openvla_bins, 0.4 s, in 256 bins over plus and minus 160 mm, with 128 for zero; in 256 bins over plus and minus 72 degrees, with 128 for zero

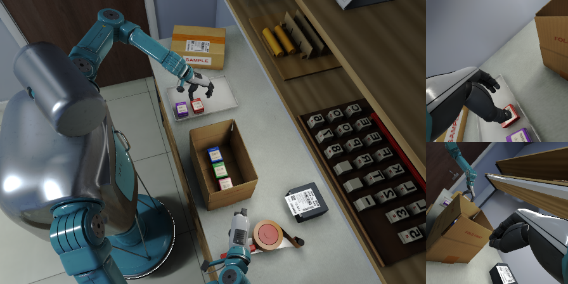R 80 238 937, 9 -8 99, 20 -97 -10, 0, tips 15 41 124, 21 51 126, 5 49 125. L -55 -195 1271, -7 55 83, -94 25 -25, 57, tips 15 -11 125, 21 -82 126, 4 -82 125. Base. Camera 1161, 4 -49 -87

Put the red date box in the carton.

128 128 128 128 128 128 0 128 128 128 128 128 128 128 128 128 118 126 182 127 133 125 151 128 128 128 128 128 128 128 128 128 128 128 128
